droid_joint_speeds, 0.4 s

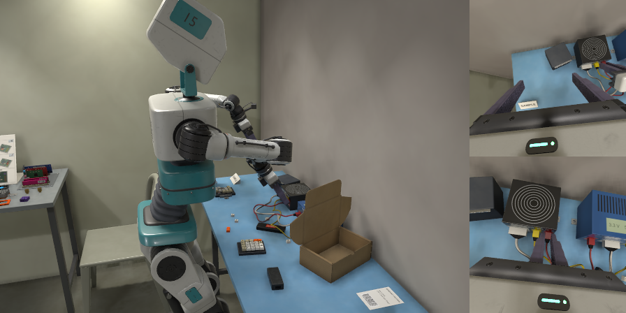R joints 76 -11 -111 79 -133 76 103, 472 110 47, 52 -2 -85, 0 -100 2, 15. L joints 77 90 -80 131 -110 67 44, 423 369 211, 46 0 -89, -2 -100 -1, 128. Torso joints 348. Base. Camera -100 -1320 784, 22 92 -33, 97 -25 -2

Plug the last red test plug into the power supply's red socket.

[0.02, 0.02, 0.12, -0.11, 0.25, -0.03, -0.25, 1.00, 0.00, 0.00, 0.00, 0.00, 0.00, 0.00, 0.00, 0.00, 0.000, 0.000, 0.000, 0.000]
